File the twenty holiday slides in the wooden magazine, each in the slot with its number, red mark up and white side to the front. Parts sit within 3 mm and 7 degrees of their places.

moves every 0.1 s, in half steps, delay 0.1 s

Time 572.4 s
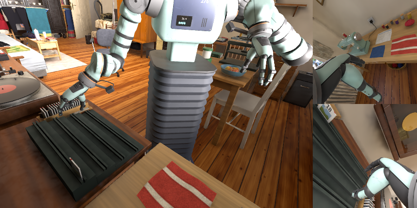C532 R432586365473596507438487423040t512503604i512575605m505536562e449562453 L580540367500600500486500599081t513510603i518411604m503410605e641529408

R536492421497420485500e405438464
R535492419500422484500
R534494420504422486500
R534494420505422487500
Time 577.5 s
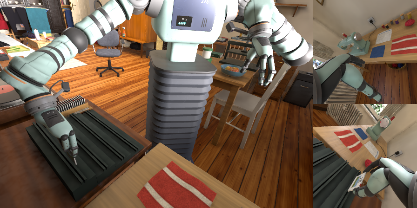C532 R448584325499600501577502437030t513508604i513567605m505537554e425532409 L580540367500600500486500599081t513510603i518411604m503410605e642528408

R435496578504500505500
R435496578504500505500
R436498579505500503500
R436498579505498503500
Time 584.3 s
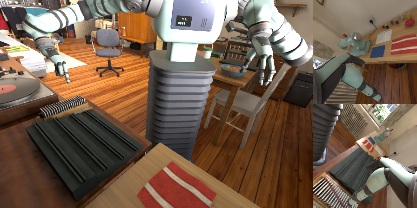C532 R410568399500600500577500436061t513489603i513589604m505537562e412509479 L580540367500600500486500599081t513510603i518411604m503410605e642529408

hold
hold
hold
hold
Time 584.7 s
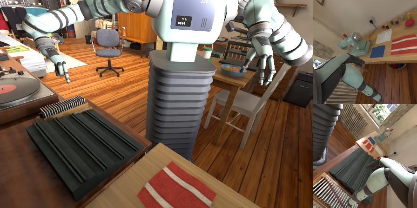C532 R410568399500600500577500436061t513489603i513589604m505537562e412509479 L580540367500600500486500599081t513510603i518411604m503410605e642529408

hold
hold
hold
hold
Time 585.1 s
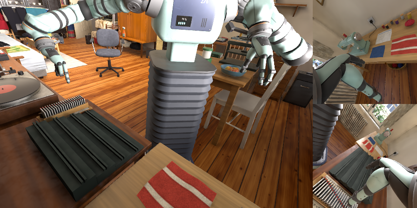C532 R410568399500600500577500436061t513489603i513589604m505537562e412509479 L580540367500600500486500599081t513510603i518411604m503410605e642529408

done
